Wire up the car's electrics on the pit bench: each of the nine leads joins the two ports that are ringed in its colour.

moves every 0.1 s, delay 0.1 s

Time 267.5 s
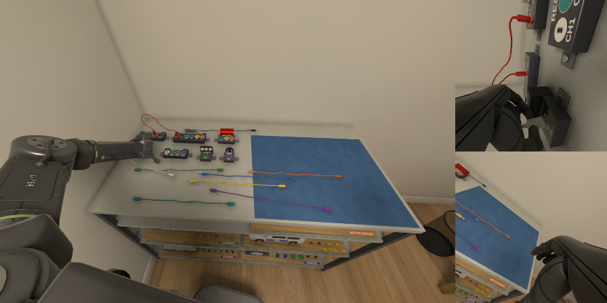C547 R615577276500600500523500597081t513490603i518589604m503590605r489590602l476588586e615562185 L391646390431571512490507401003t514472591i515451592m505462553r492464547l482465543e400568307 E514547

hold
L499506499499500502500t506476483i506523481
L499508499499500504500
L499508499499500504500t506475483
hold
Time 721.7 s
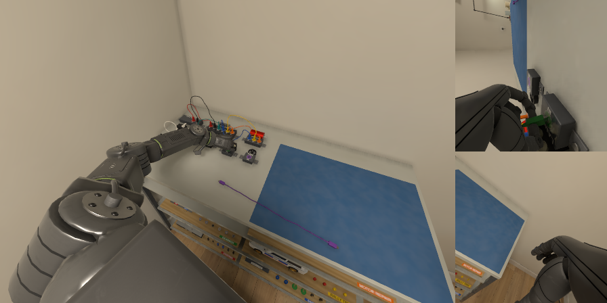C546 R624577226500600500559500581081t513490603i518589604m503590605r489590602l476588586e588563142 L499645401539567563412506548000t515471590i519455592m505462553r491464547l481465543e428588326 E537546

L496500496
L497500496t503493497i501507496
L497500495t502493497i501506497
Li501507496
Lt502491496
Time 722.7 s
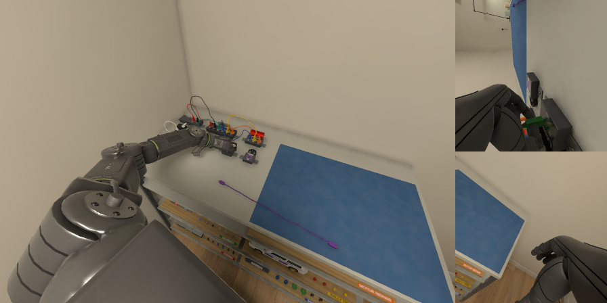C546 R624577226500600500559500581081t513490603i518589604m503590605r489590602l476588586e588563142 L498645399539567564412506548000t515471591i516455592m505462553r491464547l481465543e426587326 E537546

L503489505t501492496i502508495
L501493502502500503500t500494498i501505497
Lt500495498m500500501
Lr500500501l501500501
Lr500501501
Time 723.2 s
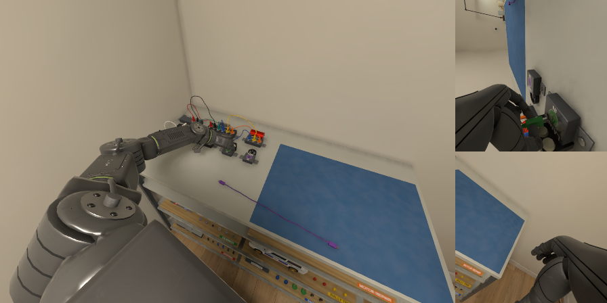C546 R624577226500600500559500581081t513490603i518589604m503590605r489590602l476588586e588563142 L499642400536567566412500548000t514471591i516455592m505462553r491464547l481465543e426585327 E537546

Lm500501501
hold
hold
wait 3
L500503501498500497500
L500506502497501495500
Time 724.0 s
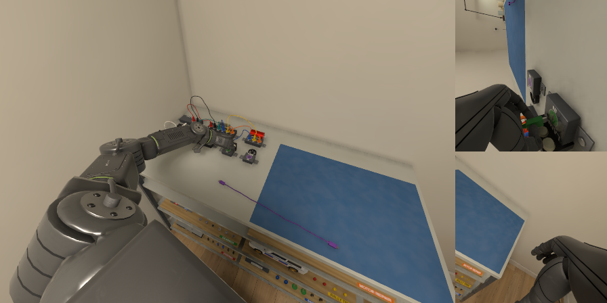C546 R624577226500600500559500581081t513490603i518589604m503590605r489590602l476588586e588563142 L499642401536567565412501548000t514471591i516455592m505463554r492465548l482465544e426585327 E537546

L500508502497501495500
L499507500498500497500
L499504499
L499502498
L500501498
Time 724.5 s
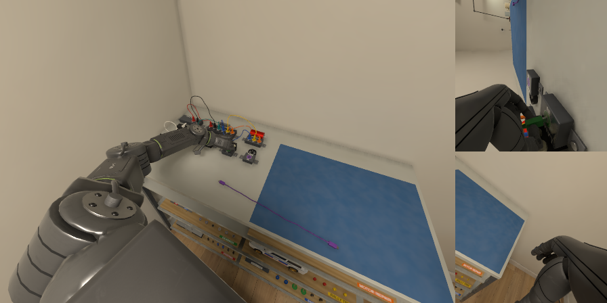C546 R624577226500600500559500581081t513490603i518589604m503590605r489590602l476588586e588563142 L499645401539567563413506548000t514471591i516455592m505463554r492465548l482465544e429588327 E537546

L502501498
L503501499t500495498i501506497
L503500499t500494497i501507496m500499500
L501500500t501493497i502508496m500499499r500499499
L500500501t501492496i502509495l500500499
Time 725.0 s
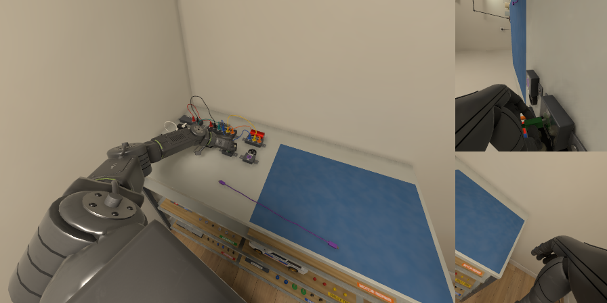C546 R624577226500600500559500581081t513490603i518589604m503590605r489590602l476588586e588563142 L500645401539567563412506548000t513471590i516455592m505462554r492464548l482465544e429588327 E537546

L498501501t501494498i501506497
L497502500t501495498i499504497
L496502498m500500501l500500501
L496502496i501506497
L496501496t502494497i501507496
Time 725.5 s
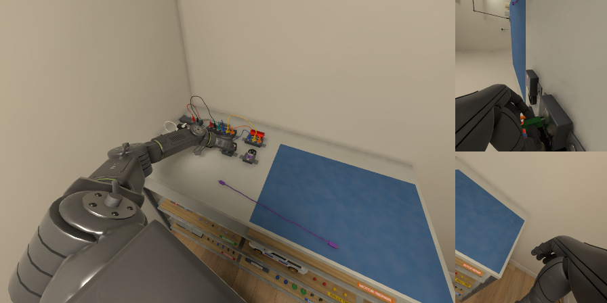C546 R624577226500600500559500581081t513490603i518589604m503590605r489590602l476588586e588563142 L499646401539567563412506548000t512471590i516455592m505462554r492464548l482465543e429589326 E537546

L497501496t502493497m500500499
L497501496t503492497i501508495l500500499
L497501496t503491497i502509495e496497500
Lt503491496i502509494r500500499
hold
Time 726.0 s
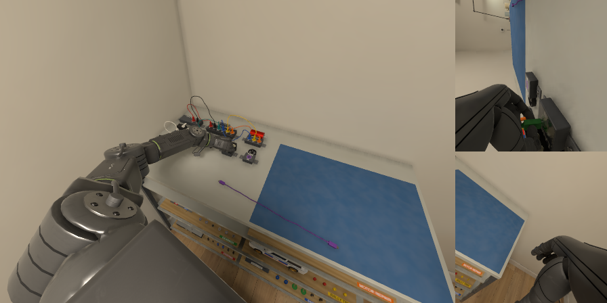C546 R624577226500600500559500581081t513490603i518589604m503590605r489590602l476588586e588563142 L498646399539567563412506548000t512471590i516455592m505462553r492464547l481465543e427588326 E537546

Lt503491496i502510494
hold
hold
Lt504485492i503515490m500500501r500500501l501500501
Lt506478485i505521482
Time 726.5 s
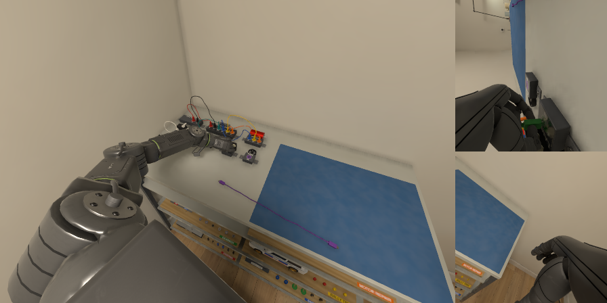C546 R624577226500600500559500581081t513490603i518589604m503590605r489590602l476588586e588563142 L498646399539567563412506548000t512470590i516455593m505462553r492464547l482465543e427588326 E537546

Lt506476483i505522480
Lm500500499
L498501499499500497500r500500499l500500499
L498501500497500494500t507476483
L498502500i506523479
